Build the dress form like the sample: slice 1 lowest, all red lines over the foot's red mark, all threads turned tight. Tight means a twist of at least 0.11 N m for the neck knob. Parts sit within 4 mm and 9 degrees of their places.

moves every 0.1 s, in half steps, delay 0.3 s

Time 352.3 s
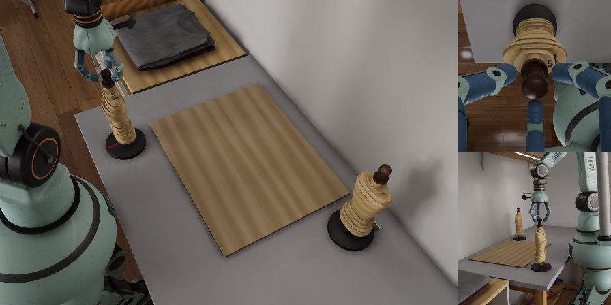C553 R426670437500600500500500400040t500472646i524514647m476514646e410557367

R500430500t500488500i510506500m490506500
R500428500
R500440500m491505500
R500458500
R500478500
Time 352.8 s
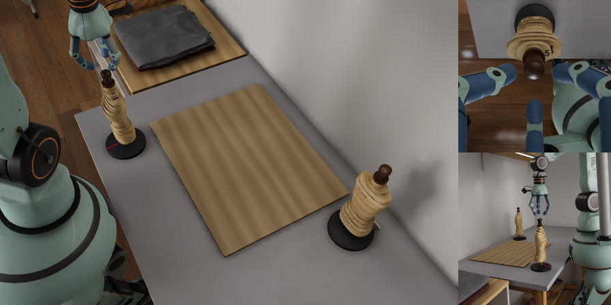C553 R426655436500600500500500400055t500464647i530518647m470518647e408557358

hold
hold
hold
hold
hold
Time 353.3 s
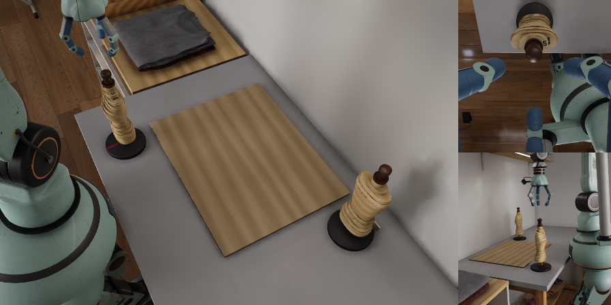C553 R426649436500600500500500400064t500460646i534520647m466520647e407557356

R500502500
hold
hold
hold
hold
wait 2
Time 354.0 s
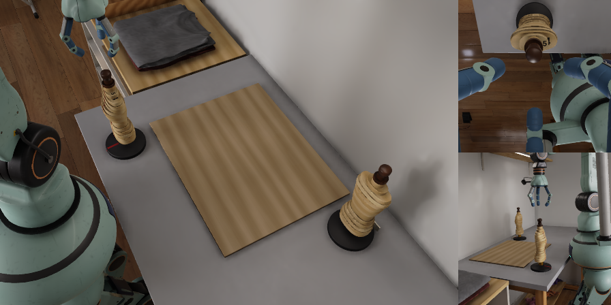C553 R426650436500600500500500400064t500460646i534520647m466520647e407557356

hold
hold
hold
hold
